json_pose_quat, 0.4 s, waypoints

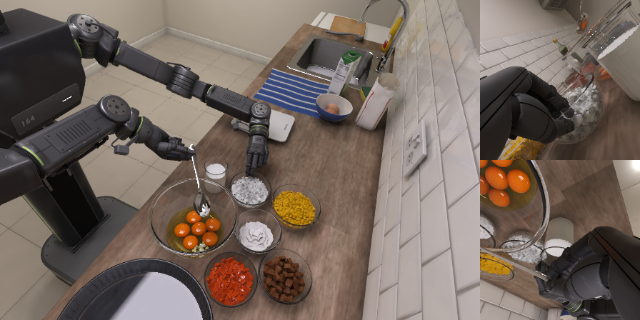R 528 59 171, 93 36 -5, -15 24 -96, 0, tips 13 34 104, 20 43 105, 5 44 105, -9 36 47, -18 35 43. L 657 181 47, 22 -58 -79, -26 74 -61, 1, tips 13 -33 104, 20 -46 106, 5 -46 105, -9 -36 47, -18 -35 43. Camera 798 -341 664, -22 65 -73, 90 42 10
{"right": {"position": [0.528, 0.059, 0.171], "rotation": [0.616, -0.535, 0.490, -0.307], "gripper": 0.000, "thumb": [0.013, 0.034, 0.104], "index": [0.020, 0.043, 0.105], "middle": [0.005, 0.044, 0.105], "ring": [-0.009, 0.036, 0.047], "little": [-0.018, 0.035, 0.043]}, "left": {"position": [0.657, 0.181, 0.047], "rotation": [0.060, -0.162, 0.932, -0.319], "gripper": 0.001, "thumb": [0.013, -0.033, 0.104], "index": [0.020, -0.046, 0.106], "middle": [0.005, -0.046, 0.105], "ring": [-0.009, -0.036, 0.047], "little": [-0.018, -0.035, 0.043]}}

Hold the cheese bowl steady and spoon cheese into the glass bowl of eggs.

{"right": {"position": [0.549, 0.022, 0.203], "rotation": [0.616, -0.452, 0.633, -0.125], "thumb": [0.014, 0.052, 0.097], "index": [0.017, 0.031, 0.100], "middle": [0.005, 0.042, 0.104]}, "left": {"position": [0.657, 0.180, 0.047], "gripper": 0.000, "thumb": [0.013, -0.043, 0.100], "index": [0.019, -0.040, 0.103], "middle": [0.005, -0.041, 0.102], "ring": [-0.009, -0.035, 0.047]}}
